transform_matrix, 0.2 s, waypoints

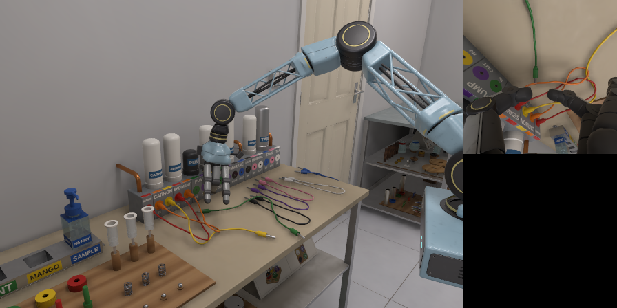R 831 26 896, 12 18 -98, -68 73 5, 26, tips 0 -25 158, 30 125 157, 0 24 160, -30 120 161. Base. Camera 244 987 1415, 43 -84 -33, -89 -46 0
matrix: -0.724 -0.679 0.119 0.831 -0.657 0.732 0.179 0.026 -0.209 0.052 -0.977 0.896; gripper: 0.026; thumb: 0.000 -0.025 0.158; index: 0.030 0.125 0.157; middle: 0.000 0.024 0.160; ring: -0.030 0.120 0.161
base: 0.000 0.000 0.000

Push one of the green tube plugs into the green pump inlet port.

matrix: -0.683 -0.722 0.107 0.838 -0.700 0.689 0.186 0.024 -0.209 0.052 -0.977 0.886; ring: -0.030 0.123 0.158
base: 0.000 0.000 0.001
